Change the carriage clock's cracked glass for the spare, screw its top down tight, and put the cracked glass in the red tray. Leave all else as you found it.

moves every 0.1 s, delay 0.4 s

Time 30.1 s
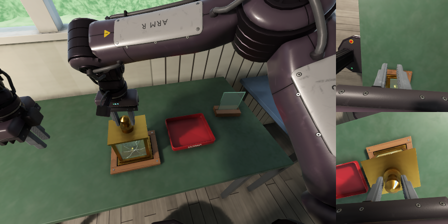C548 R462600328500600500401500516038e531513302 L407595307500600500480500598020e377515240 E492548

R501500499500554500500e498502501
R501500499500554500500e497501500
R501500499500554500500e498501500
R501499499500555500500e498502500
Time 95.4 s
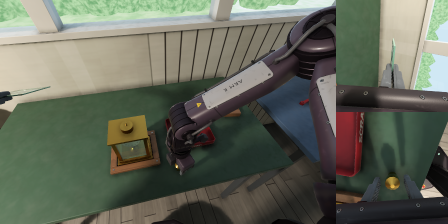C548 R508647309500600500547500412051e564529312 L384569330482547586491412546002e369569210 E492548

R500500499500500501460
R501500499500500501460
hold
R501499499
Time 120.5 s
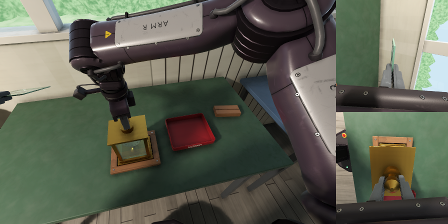C548 R462601329500600500488500599029e532514303 L385569330482547586491412546002e369569210 E492548

R501500498500552500500
R501500498500550500500
R501500498500541500500e498510505
R501500498500530500510
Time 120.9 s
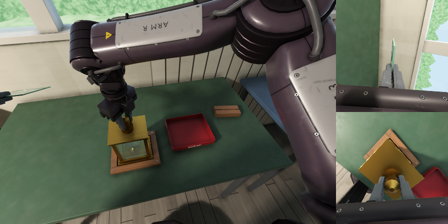C548 R462601329500600500563500578029e531514303 L385569330482547586491412546002e369569210 E492548

R501500498500517500509e498513506
R501500498500508500500e499515507
hold
hold
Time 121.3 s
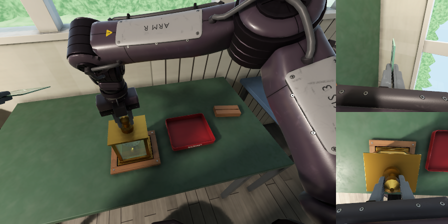C548 R462601328500600500598500521029e532518305 L385569330482547586491412546002e369569210 E492548

hold
hold
hold
hold
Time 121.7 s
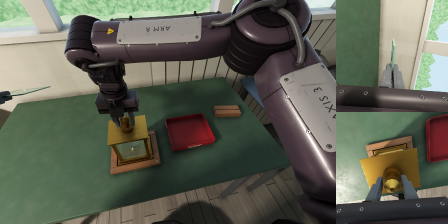C548 R462601328500600500600500509038e532521307 L385569330482547586491412546002e369569210 E492548

R501499499500484500500e497495496
R501499499500466500500
R502499499500455500500
R502499499500449500500e497488493
R501499499500446500500
R501499499500446500500e495487490
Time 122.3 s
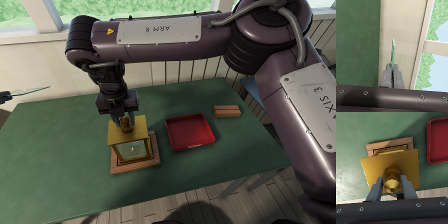C548 R462601328500600500596500526038e532519306 L385569330482547586491412546002e369569210 E492548

R502499499500446500500
R502499499500446500500
R501499499500446500500e494488489
R501499499500446500500
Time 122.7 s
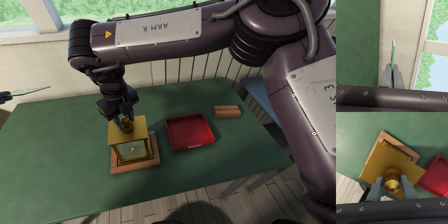C548 R461601328500600500550500587038e531514302 L385569330482547586491412546002e369569210 E492548

R502499499500446501500
R502499499500446501500e494488487
R502499499500446500500
R501499499500446500500
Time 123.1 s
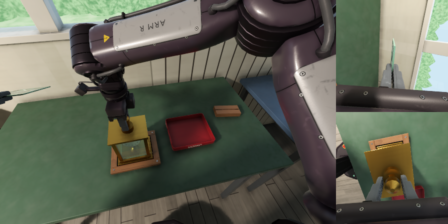C548 R462601328501600500469500595038e529508298 L385569330482547586491412546002e369569210 E492548

R501499499500446500500e495496495
R501499499500446500500e497500499
R501499499500446501500e499501500
R502499499500446501500e499502501
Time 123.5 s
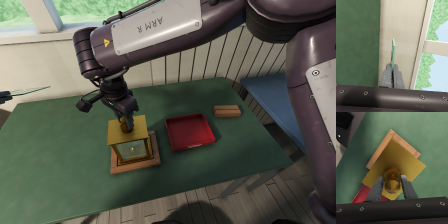C548 R462601328500600500409501541038e527502292 L385569330482547586491412546002e369569210 E492548

R502499499500446500500e498501500
R501499499500446500500e497501500
R501499499500446500500e498502501
R501499499500446500500e498502500
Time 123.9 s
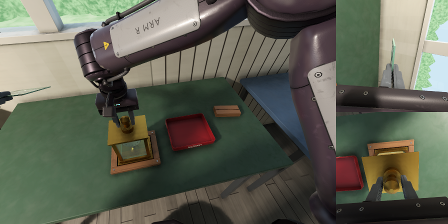C548 R462601328500600500408500460038e527502292 L385569330482547586491412546002e369569210 E492548

R501499499500446501500e498501499
R501499499500445501500e498501500
R502499499500445500500e498502502
R501500499500446500500e497502501
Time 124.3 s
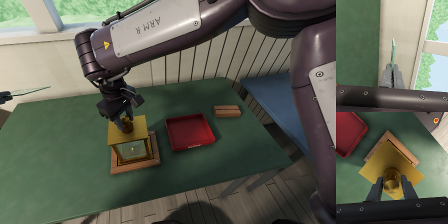C548 R462601328501600500467500405038e527502292 L385569330482547586491412546002e369569210 E492548

R501500499500446500500e497502500
R501499499500446500500e497500497
R501499499500446500500
R502499499500447500500
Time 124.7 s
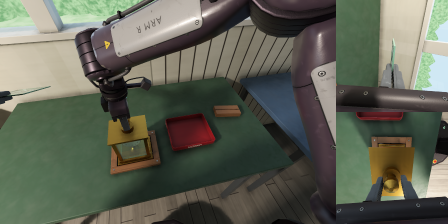C548 R462601328500600500549500413038e527502292 L385569330482547586491412546002e369569210 E492548

R502499499500452500500e495497495
R502499499500461500462
R501499499500476501500e498501501
R501499499500490500500
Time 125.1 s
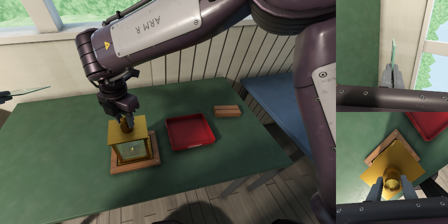C548 R462601328500600500597500477038e525500288 L385569330482547586491412546002e369569210 E492548

hold
R501499499500501500500
R501499498500507501500
R501499498500516501500
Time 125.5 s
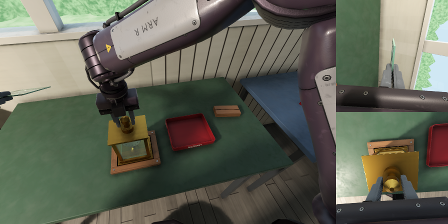C548 R462601328500600500597500525038e525499288 L385569330482547586491412546002e369569210 E492548

R501499498500527500500
R501499498500536500500
R501499498500544500500
R501499498500551500500
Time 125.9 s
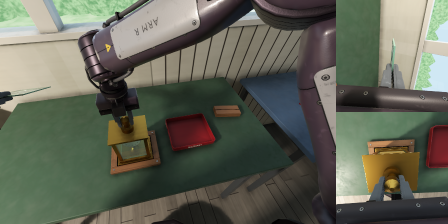C548 R462601329500600500598500518029e526500288 L385569330482547586491412546002e370569210 E492548

R501499498500554500500
R502499498500554500500
R502499498500554500500
R502499498500555501500
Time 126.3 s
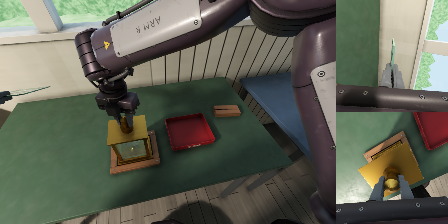C548 R462601328500600500592500460029e528503293 L385569330482547586491412546002e370569210 E492548

R502499498500555501500
R502499498500554500500
R502499498500554500500
R502499498500554500500e498508504
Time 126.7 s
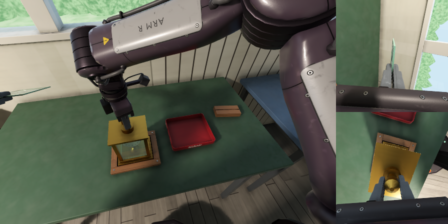C548 R462601328500600500532500405029e531509299 L385569330482547586491412546002e370569210 E492548

R502499497500555500500e497503500
R502499497500555500500e497502500
R502500497500554500500e496501500
R502500497500554500500e496500499
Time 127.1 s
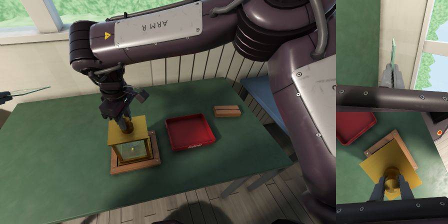C548 R462601328500600500452500412028e532514302 L385569330482547586491412546002e370569209 E492548

R502500497500554500500e497502500
R502500497500554500500e497503500
R501500497500554500500e496501499
R501500497500554500500e496500499
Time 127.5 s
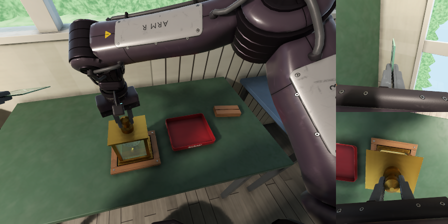C548 R462601329500600500403500477028e531514302 L385569330482547586491412546002e370569209 E492548

R501500497500554500500e497501500
R501500497500554500500e497502500
R501500497500554500500e497502500
R501500497500554500500e497502500
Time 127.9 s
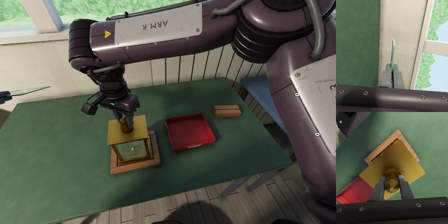C548 R462601329500600500418500557028e531514302 L385569330482547586491412546002e369569210 E492548

R501500498500554500500e497502500
R501500498500554500500e497500499
R501500498500554500500e497502500
R501500498500554500500e498503501
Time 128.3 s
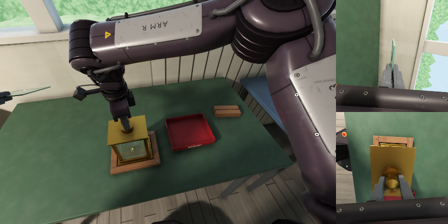C548 R462601328500600500487500599028e531514303 L385569330482547586491412546002e369569210 E492548

R501500498500548500500
R501500498500541500500
R501500498500534500500e498508504
R501500498500528500500
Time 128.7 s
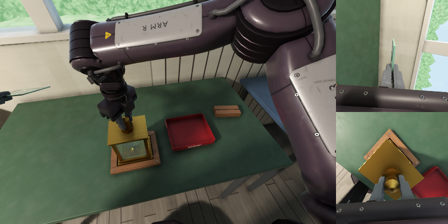C548 R462601329500600500564500577028e531514303 L385569330482547586491412546002e369569210 E492548

R501500498500522500500
R501500498500516500500e499515507
R501500498500510500500
hold
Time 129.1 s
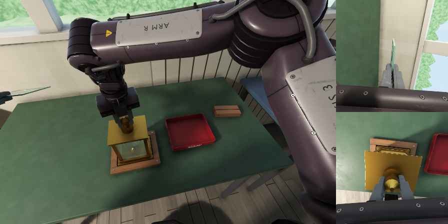C548 R462601328500600500596500529028e532517305 L385569330482547586491412546002e369569210 E492548

hold
R501500498500502500518
hold
hold
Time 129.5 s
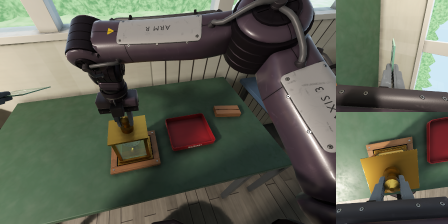C548 R462601328500600500599500511028e532521306 L385569330482547586491412546002e369569210 E492548

hold
R501499499
hold
R502498500500500500524
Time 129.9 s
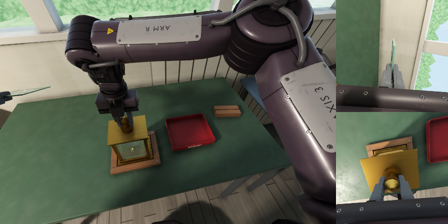C548 R462601328500600500599500510035e532521307 L385569330482547586491412546002e369569210 E492548

R502492499500496500500
R501483499500492500500e497485491
R501473499500489501500e496473483
R503468499500486500500e497469479
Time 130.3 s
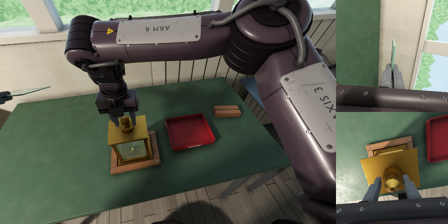C548 R462601328500600500600500510061e532521307 L385569330482547586491412546002e369569210 E492548

R512472501500486500500e504473483
R523480504500489500500e515481491
R538490508500492500500e529490499
R548497511500495500500e538494503
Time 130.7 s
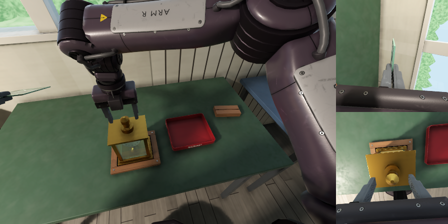C548 R462591328500600500597500526070e532510300 L385569330482547586491412546002e369569210 E492548

R553499512500496500500e541496503
R553499512500495500500e540497500
R552500511500495500500e538498497
R552499511500495500500e536499494
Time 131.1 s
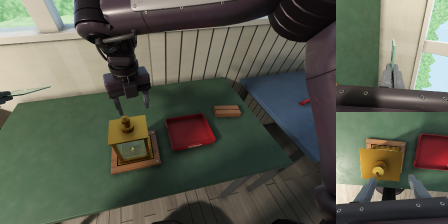C548 R477585332500600500592500538070e545504299 L385569330482547586491412546002e369569210 E492548

R553499512500495499500e534500493
R553500512500495499500e532500492
R553500512500495500500e530500491
R553499512500495500500e528502489
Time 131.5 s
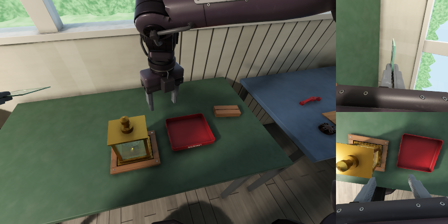C548 R499585337499600500589501546070e564503297 L385569330482547586491412546002e369569210 E492548

R553499511500495499500e525503489
R552499511500495499500e522503490
R550499512500496500500e520502490
R546500511500496500500
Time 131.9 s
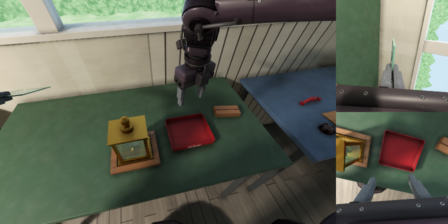C548 R522585343499600500585501553070e578503292 L384569330482547586491412546002e369569210 E492547

R535500507501497499500
R523500504501498499500
R511499502
hold
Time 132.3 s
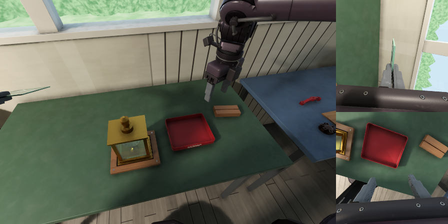C548 R544585348499600499581501559070e588505287 L384569330482547586491412546002e369569210 E492548

hold
hold
hold
hold
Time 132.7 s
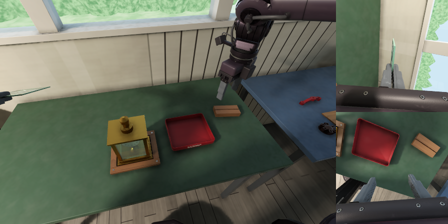C548 R550585349500600500580500560070e590505286 L384569330482547586491412546002e369569210 E492548

B498499496
B494495484
B487490467
R505499497500500501500 B480486452
B475483441
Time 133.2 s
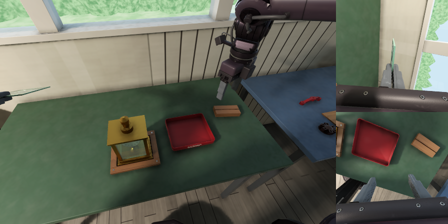C548 R550585349500600500580500560070e591505285 L384569330482547586491412546002e369569210 E492548

B473481436
B474481436
B476483442
B480486451
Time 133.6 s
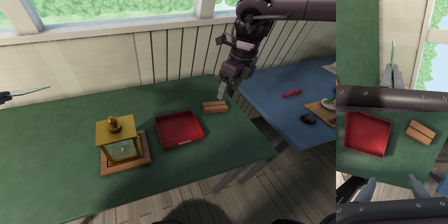C548 R551585349500600500580500560070e595505281 L385569329482547586491412546002e371569211 E492548

B486490465
B493495482
hold
hold
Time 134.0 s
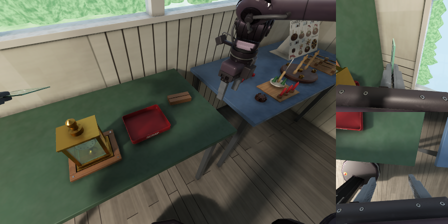C548 R550585349499600500580501560070e591505284 L384569330482547586491412546002e369569211 E492548

hold
L501498498501500500500
hold
L503497497
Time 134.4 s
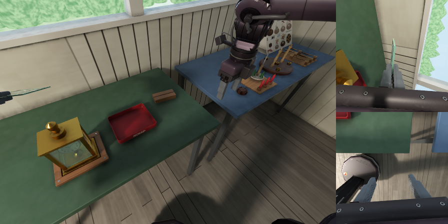C548 R550585350499600500580500560070e589506287 L384569330482547586491412546002e368569210 E492548

hold
hold
hold
L502499499
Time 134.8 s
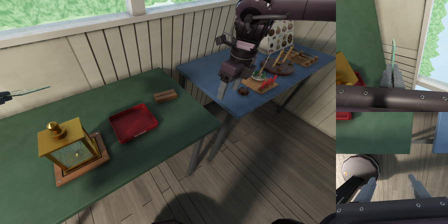C548 R550585349500600500580500560070e590505286 L384569330482547587491412546002e369569210 E492548

L510499502500499500500
L519500506500498500500
L530502512501496501500
L540503517501495500500
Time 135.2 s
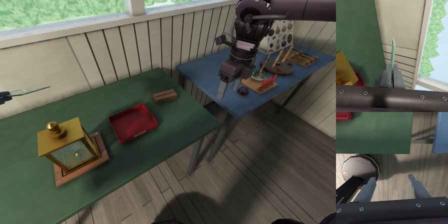C548 R550585349500600500580500560070e590505286 L384569330482547586491412546002e369569209 E492548

L545504518500495500500
L544504517500495500500
L543505517500495500500
L542507517500494500500e535437571
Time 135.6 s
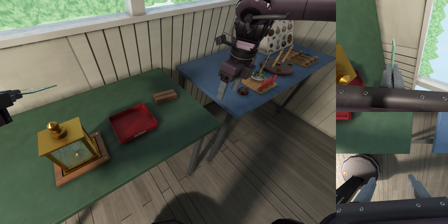C548 R550585349500600500580500560070e590505286 L394570334478547586489411545002e366553220 E492548

L543511517500494500500e547448572
L544516517500494500500e555464571
L544523516501494499500e563475566
L541530515501495500500e570478555
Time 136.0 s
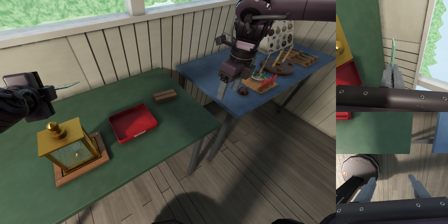C548 R550585349500600500580500560070e590505286 L413573342471547583485412545002e374523248 E492548

L537535514500496500500e576484544
L533539512500495500500e577494537
L529541510500495500500e574505531
L528542510501496500500e562520528
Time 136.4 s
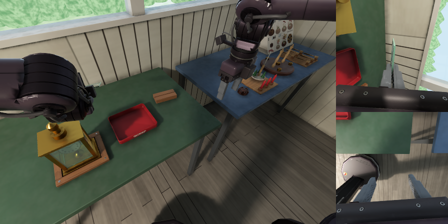C548 R550585349500600500580500560070e590505285 L431582350464547580481412543002e402510276 E492548

L527541510501496500500e547532525
L526540510500496500500e539537521
L522534508500497500500
L516523504500498499500
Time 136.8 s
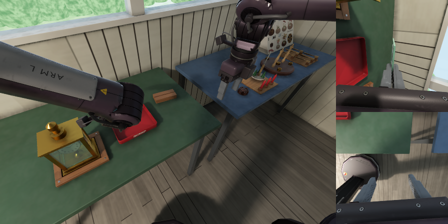C548 R550585349500600500580500560070e590505285 L445600356457547577478412541002e433512290 E492548

L509513501
hold
L499500499
hold
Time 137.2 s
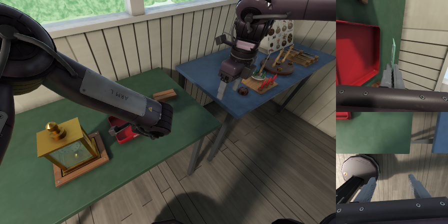C548 R550585349500600500580500560070e590505285 L456616360453547575476412540002e447526296 E492548

hold
L500499499
hold
L498499499
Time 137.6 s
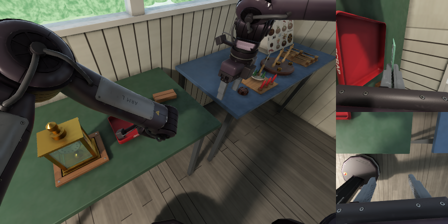C548 R550585349500600500580500560070e590505285 L457619361453547575475412540002e448527297 E492548

hold
hold
hold
L499508499
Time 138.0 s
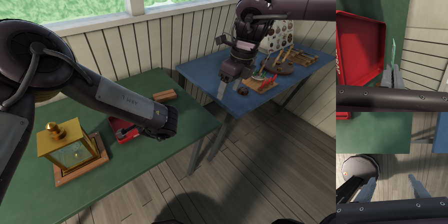C548 R550585349500600500580500560070e590505285 L457619361453547575475412540002e448527297 E492548

L498517499
L498524498
L497527498501501501500
L497522498e498522505
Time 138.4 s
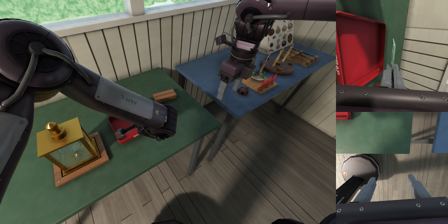C548 R550585349500600500580500560070e590505285 L457620361453547575475412540002e448528297 E492548

L498514498e493517504
L498510498
L499508498500500500500
L500505499
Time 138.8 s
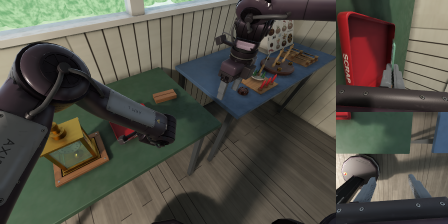C548 R550585349500600500580500560070e590505285 L456631361453546575476411540002e449537299 E492548

hold
hold
hold
hold
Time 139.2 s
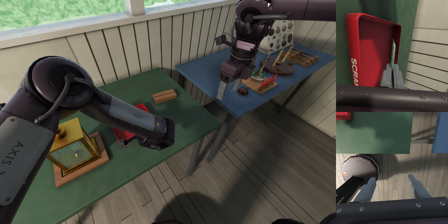C548 R550585349500600500580500560070e590505285 L456635361453547575476412540002e449541300 E492548

hold
L498499498
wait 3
L499499499500500500540
L499499499500500500540
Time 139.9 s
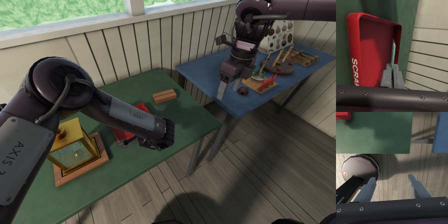C548 R550585349500600500580500560070e590505285 L456635360453547575476412540002e448541300 E492548

L499499498500500500540
L500499498500500500540
L500499499500500500529
hold
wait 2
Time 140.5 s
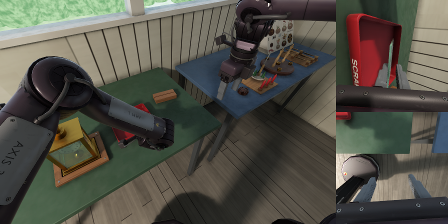C548 R550585349500600500580500560070e590505285 L456635360454547575476412540031e448541300 E492548

L499500498497500498500
L499503497492500494500
L500504497489500492500
L501505496486500491500
L502505496485500491500e471494498
